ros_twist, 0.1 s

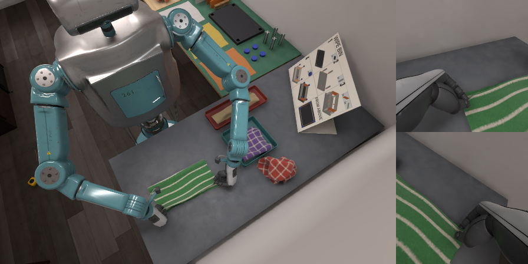R 520 -158 787, -40 21 -89, 92 1 -40, 0, tips 15 40 123, 17 54 124, 7 45 63. L 538 113 786, -34 -54 -77, -91 -1 41, 0, tips 15 -40 124, 17 -53 125, 6 -45 63. Base. Camera 719 -42 1781, -40 19 -90, 52 86 -5

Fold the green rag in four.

right_twist: {linear: {x: 0.015, y: 0.001, z: -0.002}, angular: {x: 0.00, y: -0.35, z: 0.00}}
right_gripper: {position: 0.000}
right_thumb: {thumb_x: -0.020, thumb_y: -0.100, thumb_z: 0.050}
right_index: {index_x: -0.020, index_y: 0.100, index_z: 0.050}
right_middle: {middle_x: 0.000, middle_y: -0.020, middle_z: 0.020}
left_twist: {linear: {x: 0.014, y: -0.009, z: 0.008}, angular: {x: 0.09, y: -0.35, z: 0.00}}
left_gripper: {position: 0.000}
left_thumb: {thumb_x: -0.020, thumb_y: 0.110, thumb_z: 0.050}
left_index: {index_x: -0.020, index_y: -0.100, index_z: 0.050}
left_middle: {middle_x: 0.000, middle_y: -0.010, middle_z: 0.020}
cmd_vel: {linear: {x: 0.000, y: 0.000}, angular: {z: 0.00}}
